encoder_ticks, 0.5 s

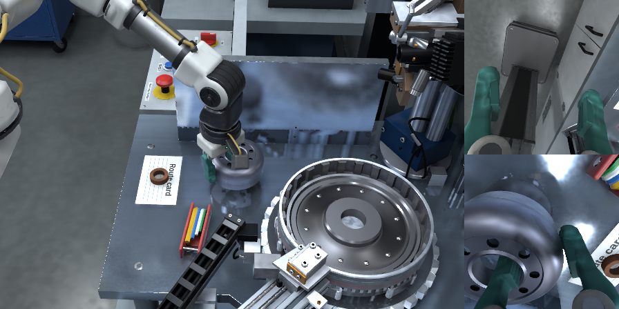R joints 5 92 -59 107 -78 -61 24, 240 -490 55, 0 0 -100, -64 77 0, 33. L joints -26 24 3 111 -2 45 29, 403 -6 274, 0 0 -100, 0 -100 0, 72. Torso joints 883. Camera -452 -528 785, 71 2 -71, 3 -100 1
2104,3090,1378,3270,1161,1353,2322,33,1752,2321,2077,3312,2031,2560,2383,72,883

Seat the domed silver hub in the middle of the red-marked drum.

2109,3075,1359,3282,1146,1339,2315,20,1753,2321,2078,3313,2031,2559,2382,72,883
